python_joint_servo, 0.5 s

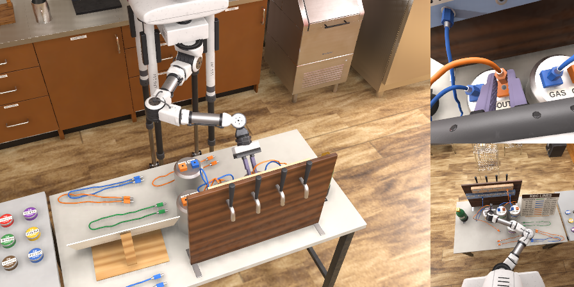R joints 48 87 -91 111 -138 71 70, 865 63 983, 74 0 -67, 1 -100 2, 17. Torso joints 675. Base. Camera 2011 -556 2450, -66 26 -71, 36 93 1
arm.servo_j([0.835, 1.516, -1.588, 1.941, -2.401, 1.236, 1.220])
arm.gripper.move(0.017)
torso.move(0.675)
base.move(0.000, 0.000, 0.000)

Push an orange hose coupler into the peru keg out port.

arm.servo_j([0.841, 1.497, -1.603, 1.965, -2.429, 1.241, 1.245])
arm.gripper.move(0.000)
